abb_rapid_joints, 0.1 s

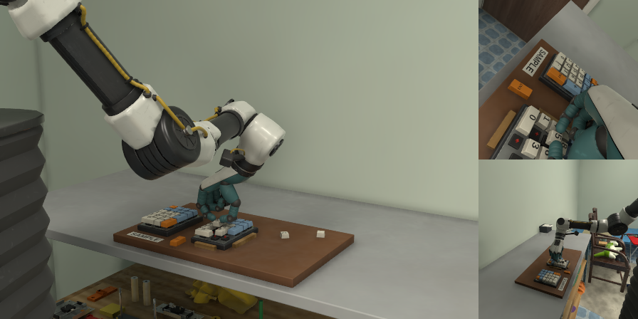R joints 19 28 74 62 -86 -77, 451 -340 54, 0 0 -100, 35 94 0, 4, tips 17 32 107, 18 58 109, 6 43 72, -10 40 64, -22 40 58. Torso joints 447. Base. Camera -771 -684 485, 95 23 -22, 23 -97 -1
MoveAbsJ [18.6,28.0,73.7,62.4,-85.5,-77.3], vmax, fine, tool0;
g_MoveTo 3.9;
Set_thumb [17.4,31.6,106.9];
Set_index [18.2,57.9,108.7];
Set_middle [6.1,43.1,72.2];
Set_ring [-9.5,39.9,64.2];
Set_little [-21.6,39.5,57.5];
Set_torso [446.9];
Set_base [0.0,0.0,0.0];

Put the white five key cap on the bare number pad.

MoveAbsJ [18.2,27.9,73.6,62.3,-84.8,-77.5], vmax, fine, tool0;
g_MoveTo 3.0;
Set_thumb [17.3,31.9,106.1];
Set_index [18.4,56.3,107.9];
Set_middle [6.0,43.2,72.8];
Set_ring [-9.6,40.0,64.2];
Set_little [-21.4,39.5,57.4];
